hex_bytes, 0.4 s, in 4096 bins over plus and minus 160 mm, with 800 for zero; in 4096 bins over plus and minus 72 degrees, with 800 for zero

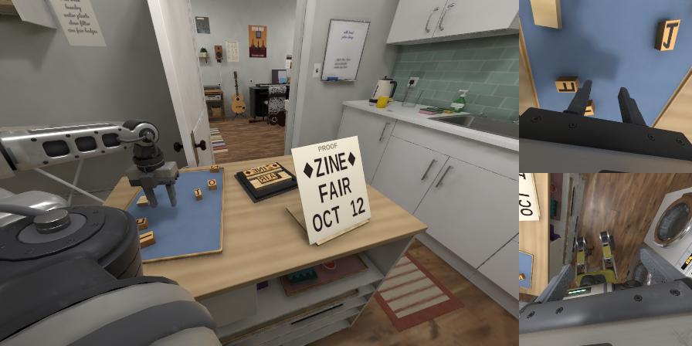R 299 -16 -21, 0 100 0, 71 0 -71, 110. L -286 345 394, 0 100 -6, 99 0 12, 45. Base. Head 45 32. Camera 414, 0 52 85, 100 0 0

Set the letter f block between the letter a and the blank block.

8008008008008008000006BC4E787E7E57ED6B3980800800800800800
